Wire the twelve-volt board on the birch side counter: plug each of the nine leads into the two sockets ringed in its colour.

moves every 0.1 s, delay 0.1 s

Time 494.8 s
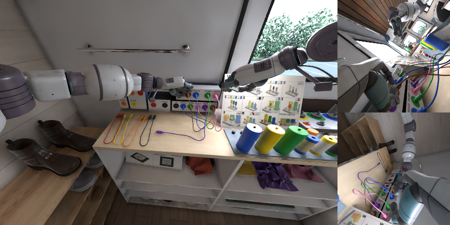C535 R571550361506576564400500509014t524534633i526582635m508555593e667525244 L526575403560570539422561511002t527458634i527427635m509444579e392529314 E500535

L492490496t498508499i499491500m500502509
L497496498m500502509
Lm500500507
Lm500500505
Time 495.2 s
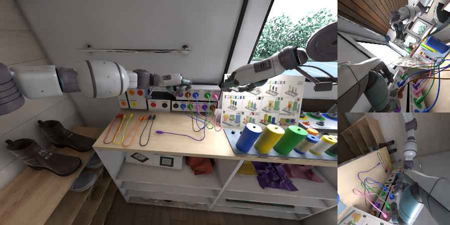C535 R571550361506576564400500509014t524534633i526582635m508555593e667525244 L524572402560570538422561511012t525465633i526418635m509446589e389527313 E500535

hold
hold
L497502496500496501500
L495505492500492503500
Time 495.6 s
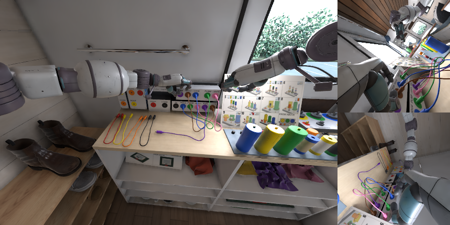C535 R571550361506576564400500509014t524534633i526582635m508555593e667525244 L524572402560570539422561511013t525466633i526418635m509446592e390527313 E500535

L492507488500489504500m500500501
L492509486500488505500
L490511485500485506500
L490512484499483507500
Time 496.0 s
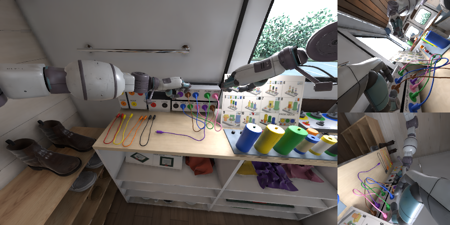C535 R571550361506576564400500509014t524534633i526582635m508555593e667525244 L520576398549573547418557498013t525466633i526418635m509446593e384524309 E500535

L489513482498482508500
L489513482498482508500
L489513482498482507500
L489513483498482507500
